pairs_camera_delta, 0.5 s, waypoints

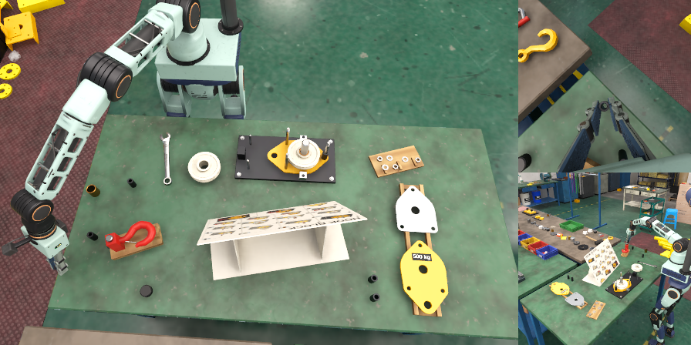R -587 272 1027, -18 69 70, -83 -48 26, 19. Base. Camera 1096, -2 -44 -90

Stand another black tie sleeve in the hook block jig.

position x=+5 y=-20 z=-33 rotation rx=+0.2 ry=-0.3 rz=-0.6 grip=-4 | base forward=+0 left=+0 turn_left=+0.0
